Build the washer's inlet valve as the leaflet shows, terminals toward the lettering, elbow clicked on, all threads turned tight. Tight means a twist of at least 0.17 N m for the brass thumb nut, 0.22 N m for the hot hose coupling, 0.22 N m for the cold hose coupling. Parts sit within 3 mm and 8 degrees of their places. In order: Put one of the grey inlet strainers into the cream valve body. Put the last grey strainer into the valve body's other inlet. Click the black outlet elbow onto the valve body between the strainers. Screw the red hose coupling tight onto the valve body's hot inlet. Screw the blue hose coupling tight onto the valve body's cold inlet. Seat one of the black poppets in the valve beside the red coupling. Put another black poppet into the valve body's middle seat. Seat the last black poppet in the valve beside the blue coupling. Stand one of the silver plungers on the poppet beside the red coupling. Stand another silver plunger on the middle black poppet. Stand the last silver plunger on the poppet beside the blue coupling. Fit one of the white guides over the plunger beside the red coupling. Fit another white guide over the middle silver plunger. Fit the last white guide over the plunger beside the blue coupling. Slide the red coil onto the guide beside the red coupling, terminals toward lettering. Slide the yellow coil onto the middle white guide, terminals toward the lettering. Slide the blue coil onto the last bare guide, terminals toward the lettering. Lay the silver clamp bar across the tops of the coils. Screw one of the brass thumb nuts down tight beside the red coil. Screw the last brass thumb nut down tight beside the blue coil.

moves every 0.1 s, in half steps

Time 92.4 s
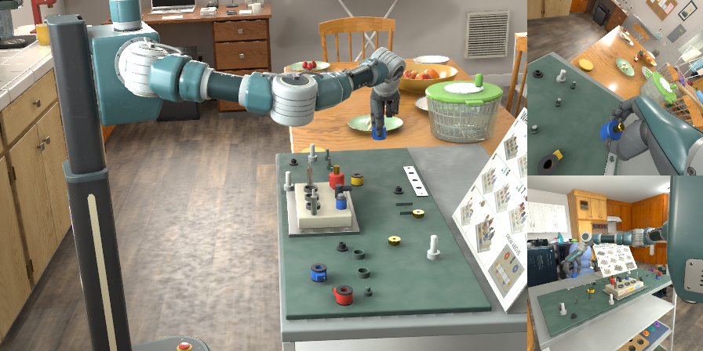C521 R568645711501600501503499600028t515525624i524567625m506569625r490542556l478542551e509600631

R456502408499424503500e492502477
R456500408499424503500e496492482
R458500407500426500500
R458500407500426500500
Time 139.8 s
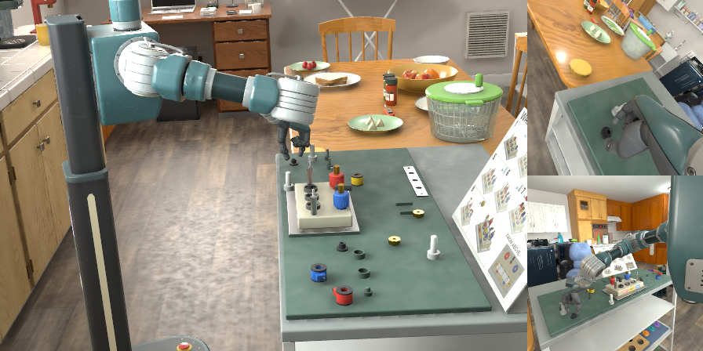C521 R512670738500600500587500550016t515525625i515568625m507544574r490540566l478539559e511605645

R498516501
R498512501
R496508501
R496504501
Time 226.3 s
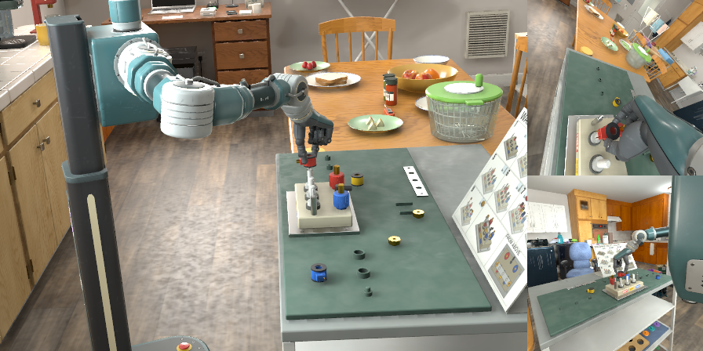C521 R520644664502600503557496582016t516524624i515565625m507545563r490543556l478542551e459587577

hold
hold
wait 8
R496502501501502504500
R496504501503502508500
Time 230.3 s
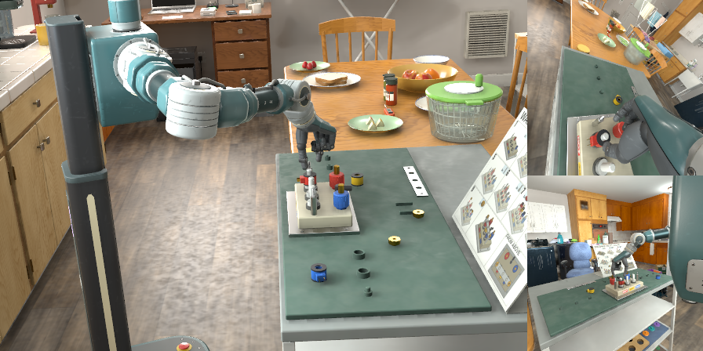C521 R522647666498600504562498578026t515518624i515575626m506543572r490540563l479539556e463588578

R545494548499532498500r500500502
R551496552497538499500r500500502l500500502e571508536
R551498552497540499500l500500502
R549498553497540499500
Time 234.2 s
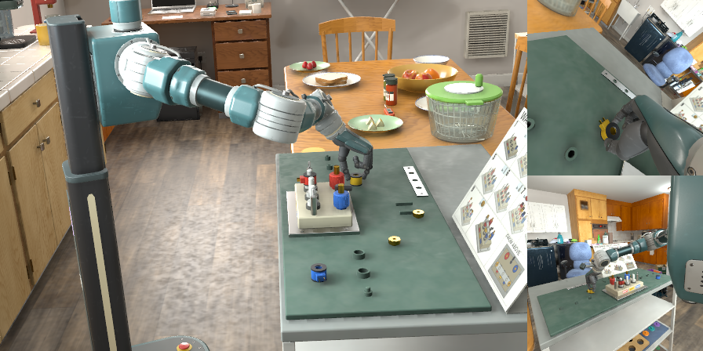C521 R552670695500600501600500506014t515525625i516565626m507544572r490540564l479539557e502605615

R498492501t502519495i502482495m500500497r500500497l501501497
R498480501i502482494m500500497r500500497
R498458501m500500497l500500498
R496434499500496500500m500500497r500500497l500500498e500468487
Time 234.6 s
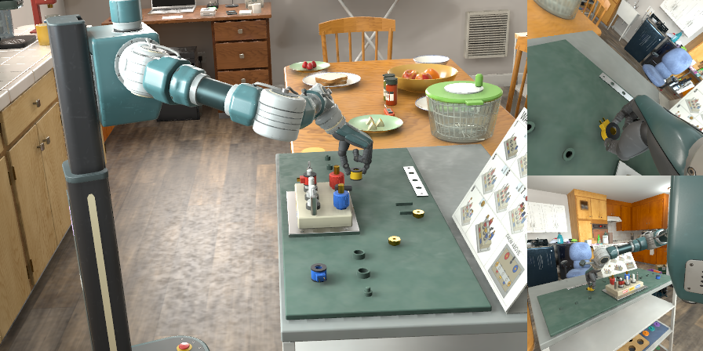C521 R552665695500600501600500506014t515525624i515565626m507544568r491540561l479540554e502603615

R488416491500486500500e488460468
R479410478500470500500t502518495m500500497r499501497l500501498e475452449
R469414462499452498500
R463426452499436498500m500500497l500501498
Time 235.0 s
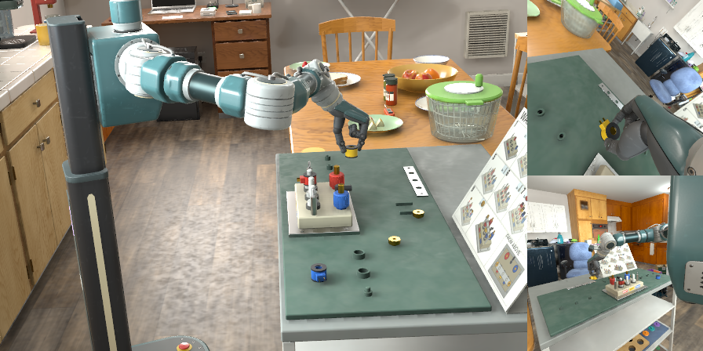C521 R548647689501600501595499532014t515525624i515565626m507544565r490541558l479541552e497594605

R457448445500428500500m499501498r500501498
R456472444503426501500
R456490444503424501500
R459498445502424499500r500502499l500501500
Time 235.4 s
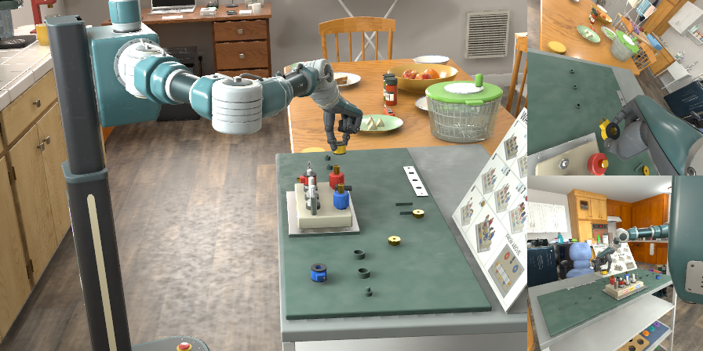C521 R539642677501600501565498576015t515525624i515565626m506545563r490542556l478541551e481590589

R459500445502426499500
R458500443502426499500
R456500444502424499500
R457500445503424501500
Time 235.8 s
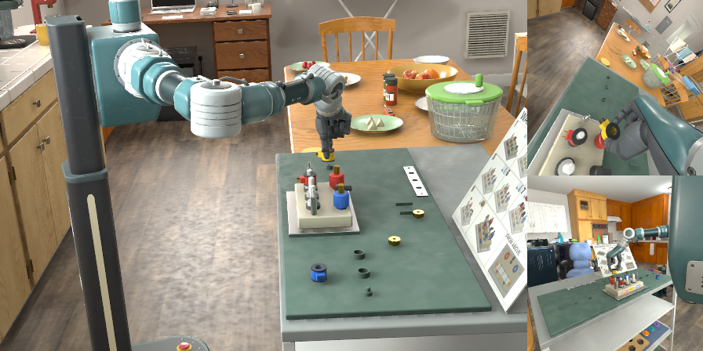C521 R530642666502600503517497598015t515525624i515565626m506545563r490543556l478542551e472589583

R457500445501424502500
R458500443501424502500
R460500449501430502500
R465504457501442502500
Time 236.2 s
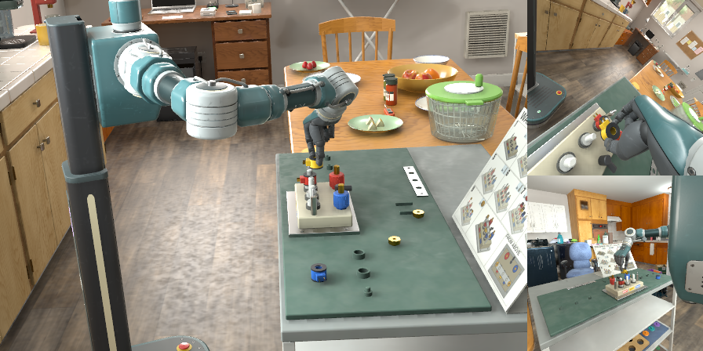C521 R523642655501600505467496594015t515525624i515565626m506545563r490543556l478542551e470589582

R475510471499458503500
R486516484499478503500
R494514496498492501500
R497508499498498501500e502496499
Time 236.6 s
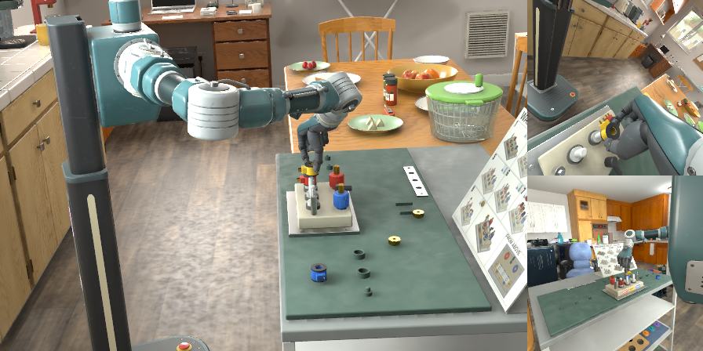C521 R520645651500600504454496589015t515525624i515565626m506545563r490543556l478542551e470590582

Re504492501
hold
hold
R496498501
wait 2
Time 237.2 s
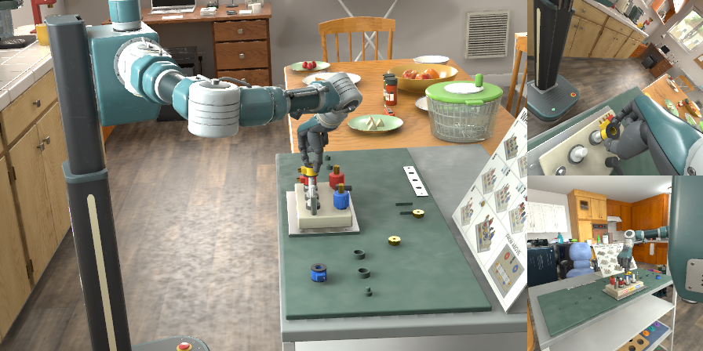C521 R520645651499600504454496589015t515525624i515565626m506545563r490543556l478542551e471589582

hold
R497500503497504503500
R496504506495508504500
R496506506497506503500
R496506501
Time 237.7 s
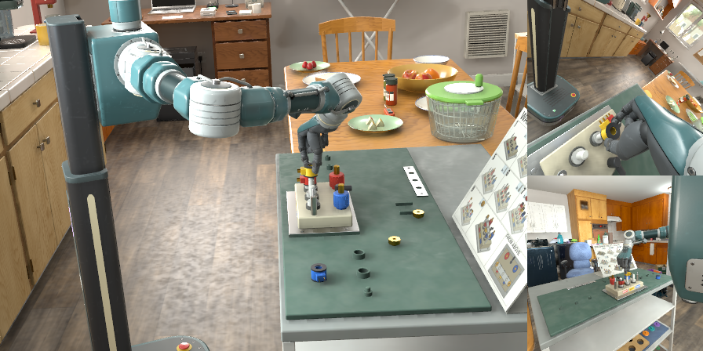C521 R520646652497600502457497590015t515525624i515565626m506545563r490543556l478542551e471589582

R498508501
R498510501
R496516501
R496520501
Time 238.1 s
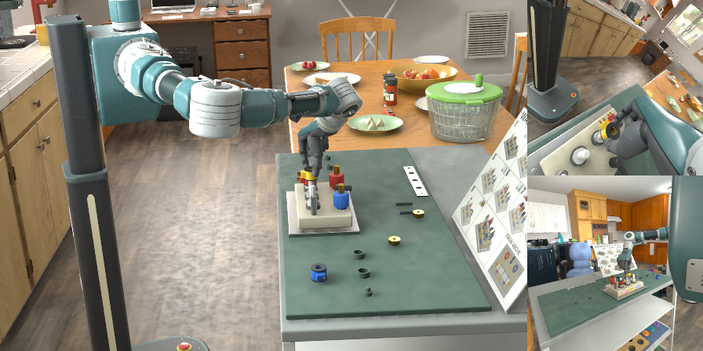C521 R520648652497600502457497590015t515525624i515565626m506545563r490543556l478542551e471589583

R498522501
R498522501
R496522501
R496520501
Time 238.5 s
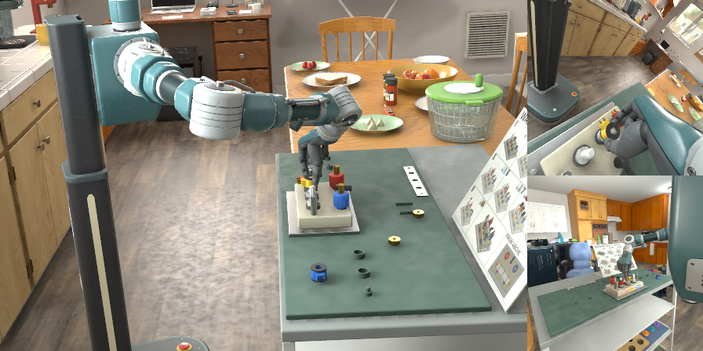C521 R520653652497600502457497590015t515525624i515565626m506545563r490543556l478542551e472590583

R498514501
R498510501
hold
hold
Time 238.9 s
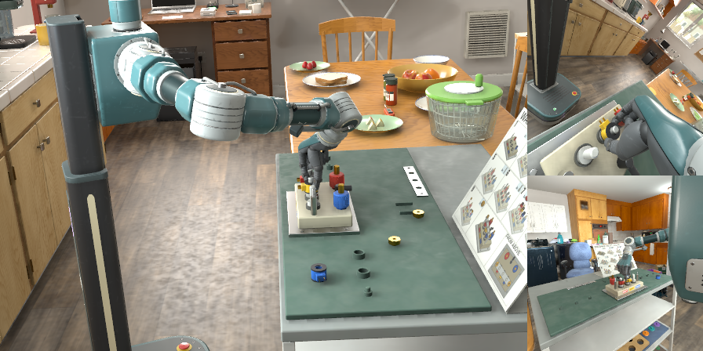C521 R520656652497600502457497590015t515525624i515565626m506545563r490543556l478542551e472591583

hold
Rt501509498i501491498
Rt499500500i500499500
Rt500499500i500501500
Rt500499500i500501500
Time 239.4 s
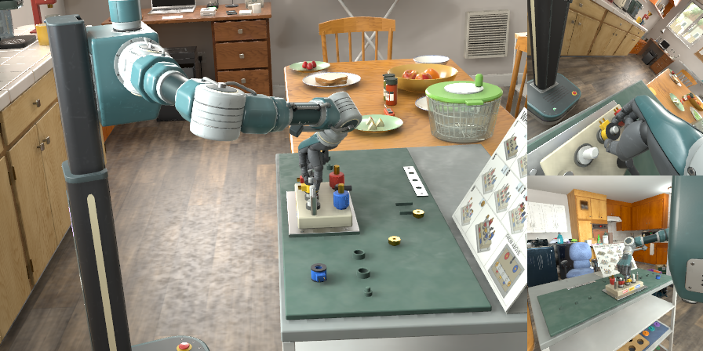C521 R520656652497600502457497590017t514523625i515566626m506545563r490543556l478542551e472591583

Rt500499500i500502500
Rt500498500i500502500
Rt500493499i500509499m500498503r500498504l501498502
Rt501494500m500497505l500499502
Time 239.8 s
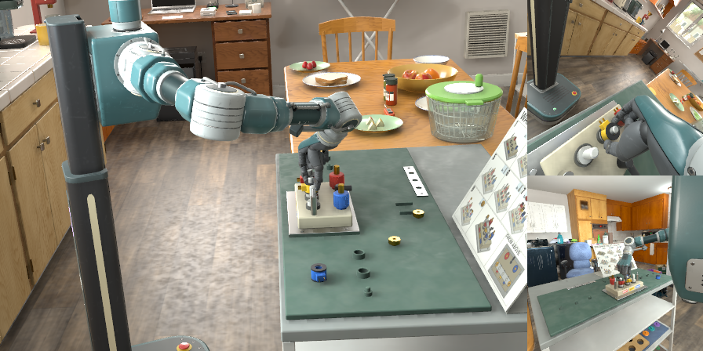C521 R520656652497600502457497590022t514521624i515570626m506544564r490543556l478542551e472591583

R498488501t501497500i500505500m500498507r500498507l501498505
R497472499m500500506r500500504l500499503
R498452488500498500500t500501500m500501505r500500504l501498504
R495440470500492500500t500501500m500501504
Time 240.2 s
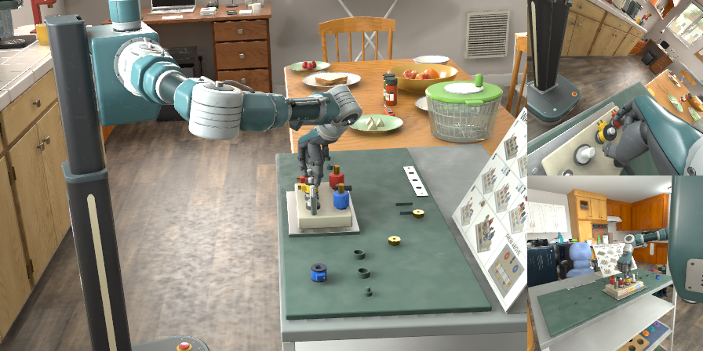C521 R520651651497600502457497590026t515518624i515575626m506543572r490541563l479539556e471590582

R495450440499486498500r500500502l501499502
R497470414499480498500r500500502l500500502
R497486397499476498500
R497496391500474500500r500499501
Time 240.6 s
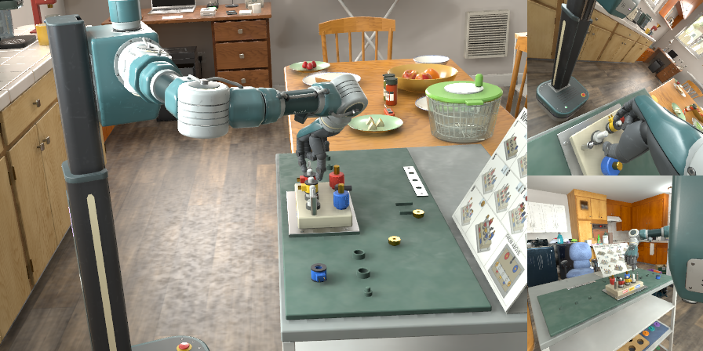C521 R520643634498600502445498584026t515518624i515575626m506543574r490541565l479538559e466588579

R496500389497474499500r500499501
R494500389497474499500
R494500389497474499500
R496502389497472499500
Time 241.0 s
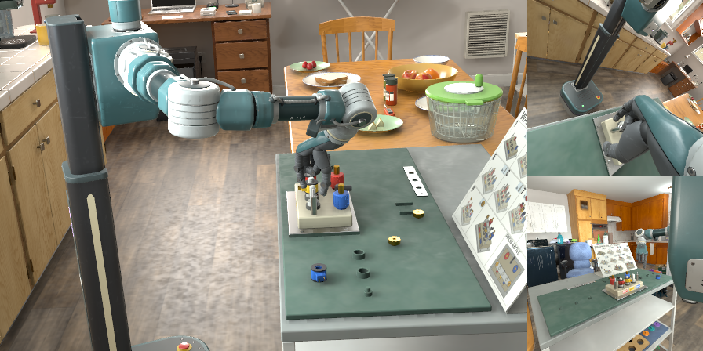C521 R519643611499600501431499572026t515518624i515575626m506543574r490540566l479539559e462587578

R497512391499472498500
R495526393499474498500
R495542400497476499500
R496554406497478499500
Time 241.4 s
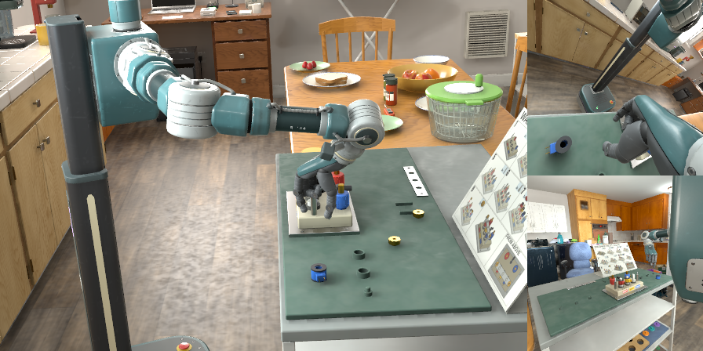C521 R519648588501600502419500558026t515518624i515575626m506543574r490540566l479539559e462587578

R498564418497480499500
R496566431497484499500
R498552458497488499500
R496532482
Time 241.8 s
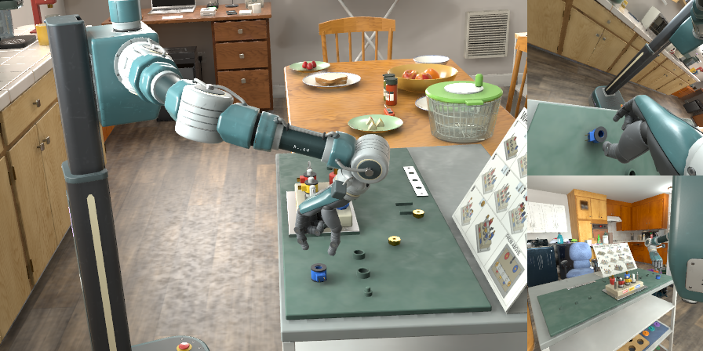C521 R519661574501600501413500549026t515518624i515575626m506543574r490540566l479539559e467590580

R497514497
hold
hold
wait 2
R498508501
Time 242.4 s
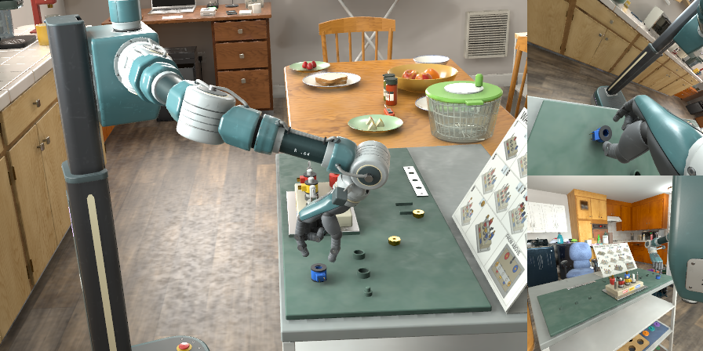C521 R519663573501600501412501548026t515518624i515575626m506543574r490540566l479539559e467591580

R498516501
R498522501500502500500
R499522503
R497520503
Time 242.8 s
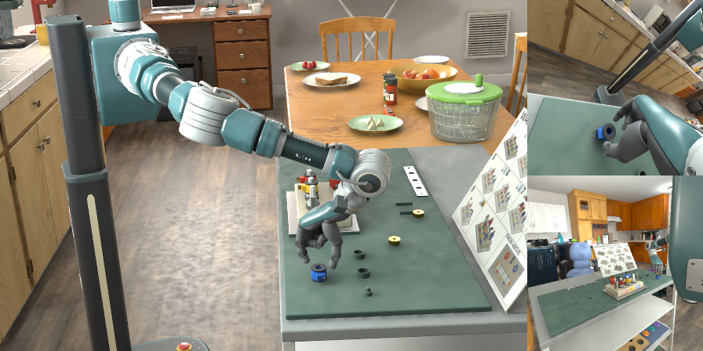C521 R519667573501600501413501549026t515518624i515575626m506543574r490540566l479539559e469592581

R496518501
R496512501
R498508501
hold
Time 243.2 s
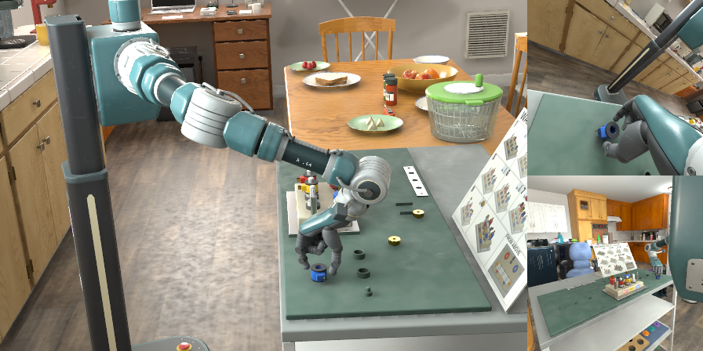C521 R519671573501600501413501549026t515518624i515575626m506543574r490540566l479539559e470593582

hold
R497498503
hold
Rt500503500i500496500
Rt500505500i500494500
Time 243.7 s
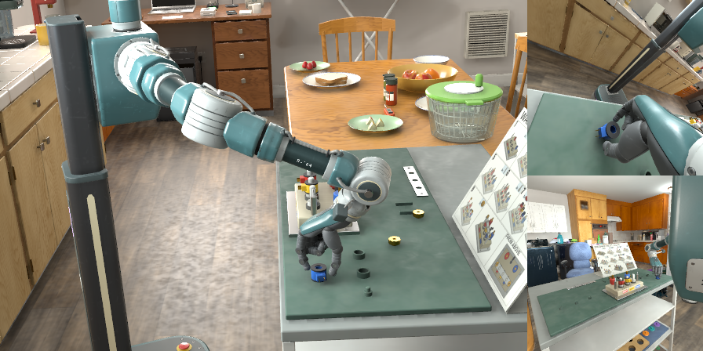C521 R519671573501600501413501549024t515519624i515574626m506543574r490540566l479539559e470593582

Rt500505500i500494500
Rt500504500i500493500
Rt500504500i500493500
Rt500504500i500498499
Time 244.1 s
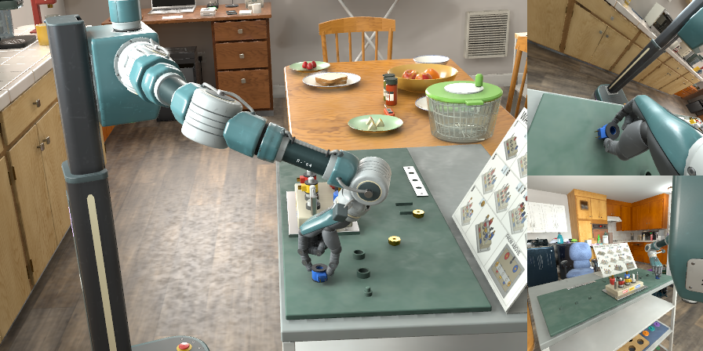C521 R519671573501600501413501549016t515524625i515567626m506543574r490540566l479539559e470593582

Rt500501500i500497499
Rt500507499i501491498m500500499r500500499l500501500
Rt501513497i502484496m500500497r500500497l501501498
Rt501518495i503481494
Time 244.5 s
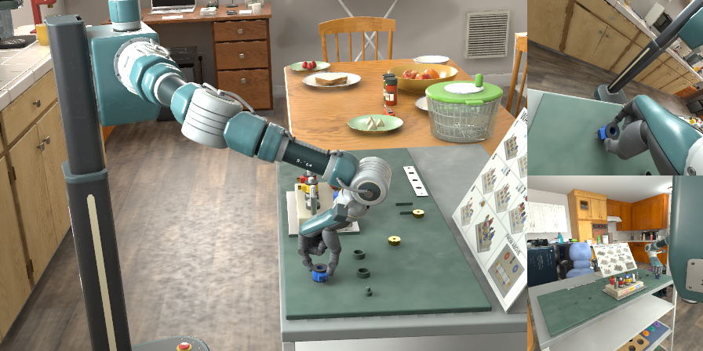C521 R519671573501600501413501549014t515525625i515565625m506543572r490540564l479539558e470593582

R496496501m500500497r500500497l501500497
R496486501t502518495m500500497r500500497
R496470501m500500497r500500497l500500498
R498446505500502500500m500500497r500500497l500500498
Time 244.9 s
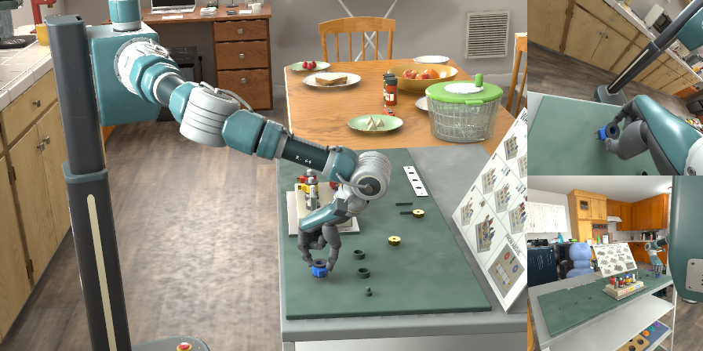C521 R519667573501600500413501549014t515525624i516565625m506543569r490540561l479539555e469592581

R498424511500506500500
R497410533500522500500m500500497r500500497l500501498
R497408556501540502500
R499418579503558501500i502482495m500500497r500501498l500501498
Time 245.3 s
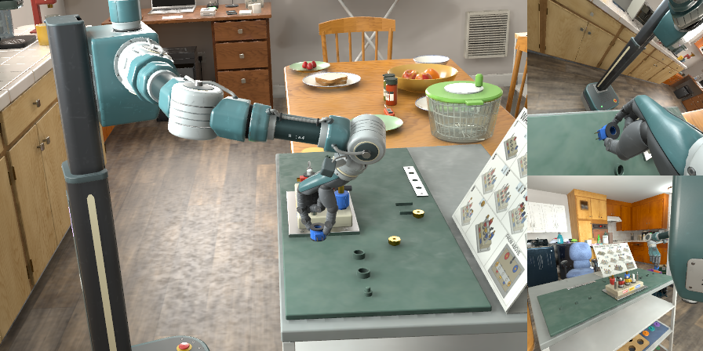C521 R519649581501600501424500565014t515525624i516565625m506543565r491540558l479540553e463588578

R501434596503570501500
R500458604503574501500
R498480605503576501500i503482494m500501499r499501499l500501499
R500494604503578501500
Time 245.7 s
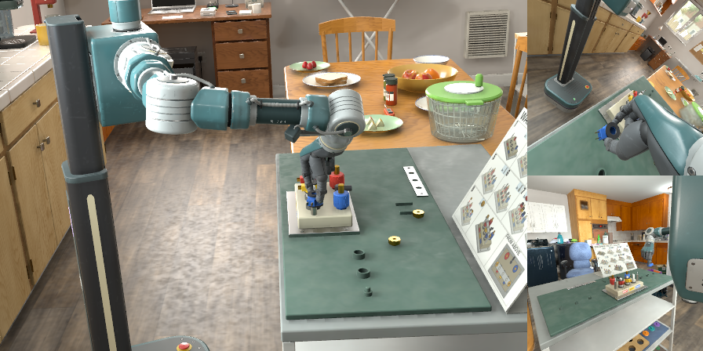C521 R519641602500600501468499595014t515526624i515565626m506544563r490541557l478541551e453583575

R500498604504578499500e444488486
R500498604504576499500m500501499r500502499
R500500604504576499500
R499502603502576499500
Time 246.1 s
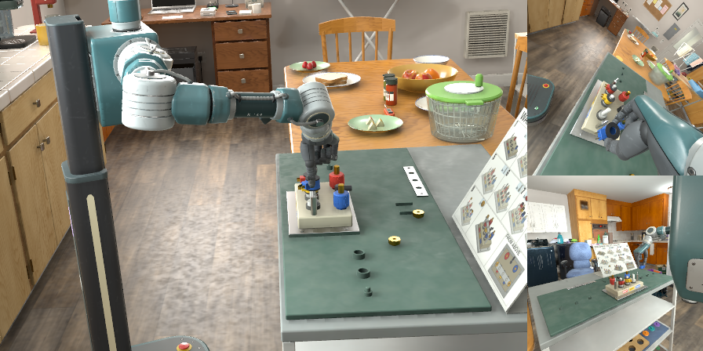C521 R520641623500600502522498598014t515525624i515565626m506545562r490543556l478542551e443581572

R499502598501572497500
R501504578503558497500
R501508557503540497500
R501514532503522497500
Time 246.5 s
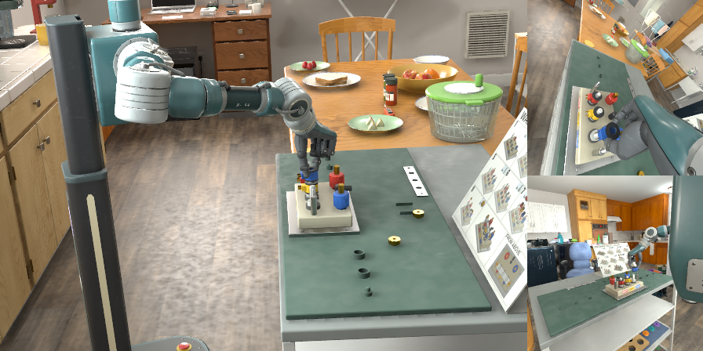C521 R520642638502600503555497583014t515525624i515565626m506545562r490543556l478542551e440577572

R498518513
R497512503
hold
hold
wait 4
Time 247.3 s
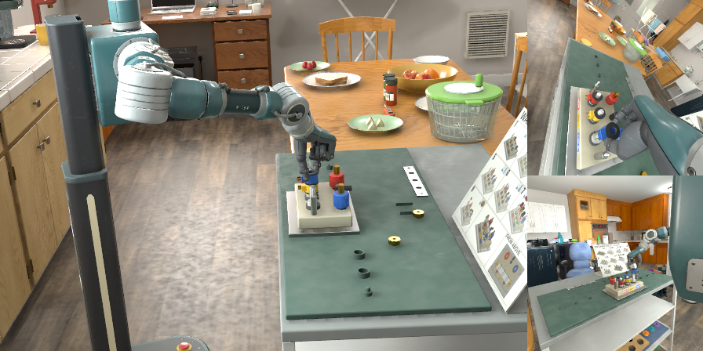C521 R520645638503600504557495582014t515525624i515565626m506545562r490543556l478542551e440577572

R501500502499504503500
R501502504499508504500
R501502504499510504500
R501502504499510503500
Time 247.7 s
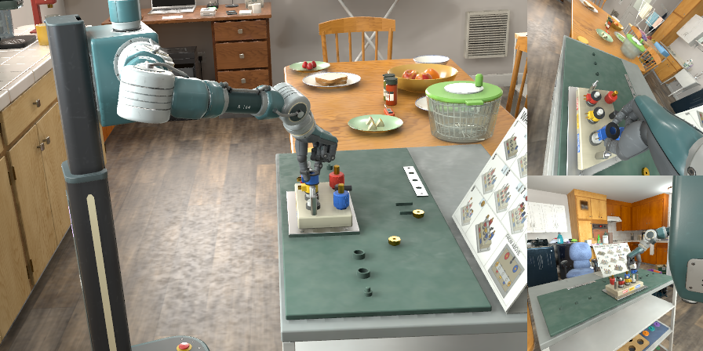C521 R521645638500600503561497579014t515525624i515565626m506545562r490543556l478542551e441577573

R501506502501508502500
R499510503
R498512501500500500500
R496512501
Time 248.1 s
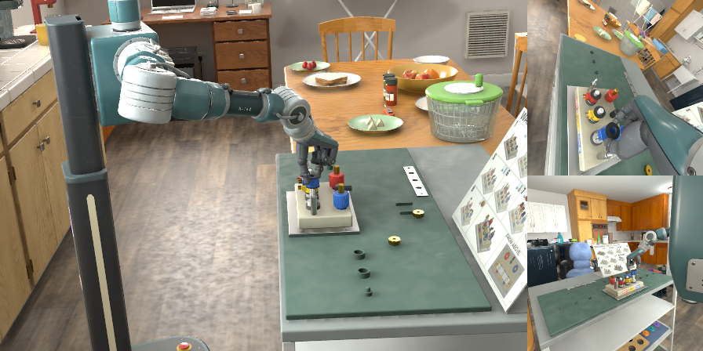C521 R521647638500600504563497578014t515525624i515565626m506545562r490543556l478542551e442577573

R499514503
R499518503
R498522501
R496524501
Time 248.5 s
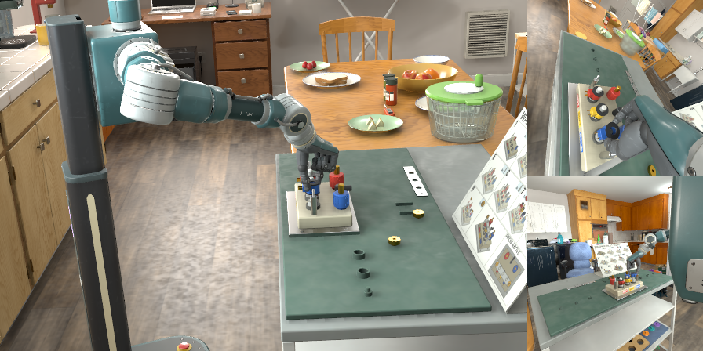C521 R521652638500600504563497578014t515525624i515565626m506545562r490543556l478542551e443578573

R497524503
R497520503
R499514503
R499508503
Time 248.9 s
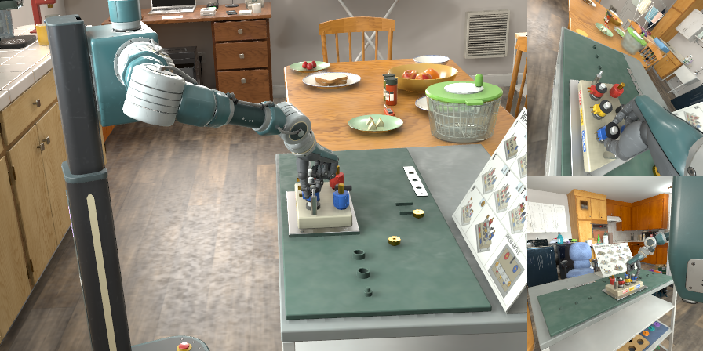C521 R521656638500600504563497578014t515525624i515565626m506545562r490543556l478542551e445578573

R499504503
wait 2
Rt500509498i501491498
Rt501500500i500499500
Rt500499500i500501500
Rt500499500i500501500
Rt500498500i500502500
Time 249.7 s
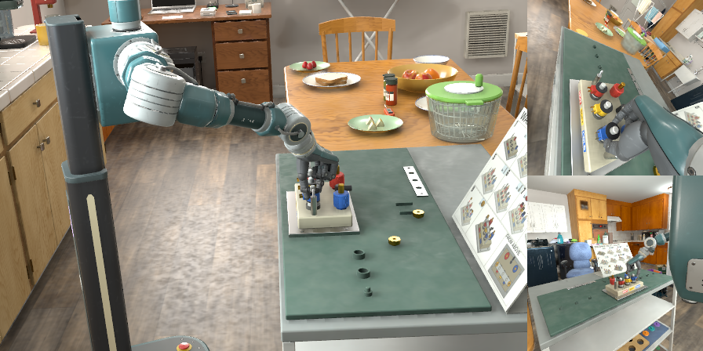C521 R521656638500600504563497578019t515523624i515568626m506545562r490543556l478542551e445578573

Rt500498500i500502500
Rt500494500i500507500m500499504r500499504l500498502
R496496501t500497500m500498507l501497503
R497486503497500499500t500499500i500504500m500499508r500498507l500498505
R499474503m500500506
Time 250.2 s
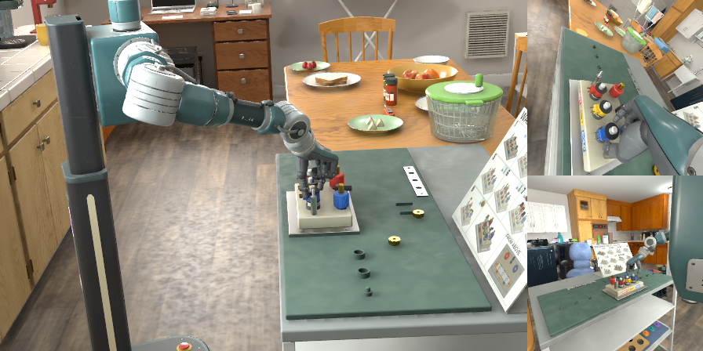C521 R521655638500600503563498578024t515519624i515574626m506543570r490541562l478539555e445578573

R499468503496500499500m500500505r500501503l500500502
R497468503m500500502r500500502l501500502
R497480503497500499500m500500502r500500502
hold
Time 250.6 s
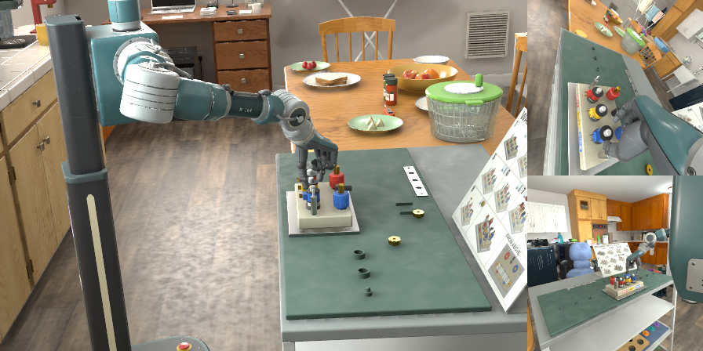C521 R521649638501600501563499578024t515520624i515574626m506543573r490541565l479539558e443577573

Rr500499501l500500502
Rr500499501
hold
Rt500497501i500504501
Rt500487502i500515501
Rt500476500i500524499
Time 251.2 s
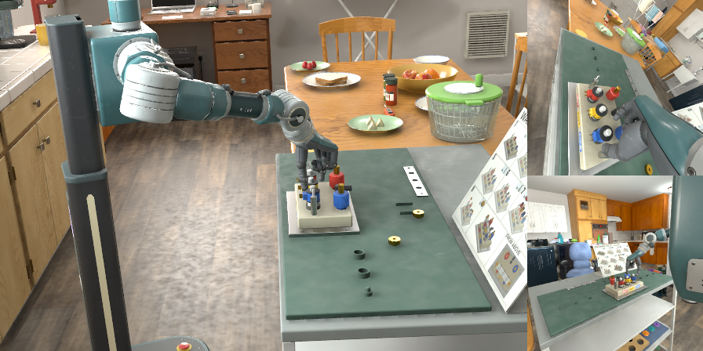C521 R521650638501600501563499578037t515512626i515584627m506543574r490540566l479539559e443577573

Rt500473498i500526497
Rt500480497
hold
hold
hold
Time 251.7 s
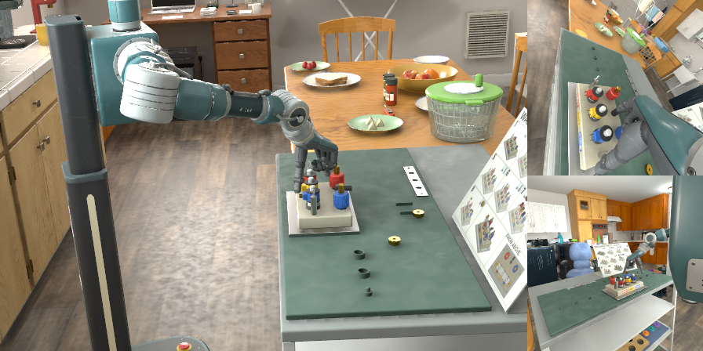C521 R521650638501600501563499578071t515488623i515605624m506543574r490540566l479539559e443577573

R510488511500504500500t500502501i500497501
R526478525500510500500t500508501i500492501
R550478544500518500500t500513501i500488501
R569488560500526500500t500514501i500489500
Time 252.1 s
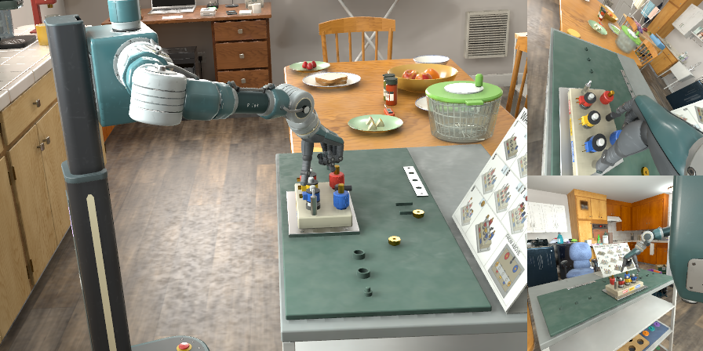C521 R526646643500600501568499573061t515494624i515596626m506543574r490540566l479539559e449580574

R581494571500532500500
R584498574500534500500t500504499i500493490
R586498573499534498500t500500497i501489482
R587498575499532498500t500504493i501490484e600544558
